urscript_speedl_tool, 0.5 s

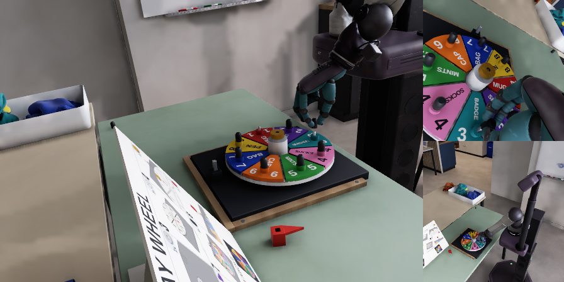R 201 348 742, 0 100 0, -100 0 9, 6, tips 15 37 124, 24 57 125, 6 59 125, -10 43 56, -22 42 51. Base. Camera 448, -6 45 89, 99 12 0

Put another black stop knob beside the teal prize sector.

speedl(in_tool([0.002, -0.004, 0.027, 0.00, 0.00, -0.01]), a=5)
rq_move(255)
set_thumb([-0.002, -0.002, 0.000])
set_index([0.000, 0.000, 0.000])
set_middle([0.000, 0.000, 0.000])
set_ring([0.000, 0.000, 0.000])
set_little([0.000, 0.000, 0.000])
set_base([0.000, 0.000, 0.000])
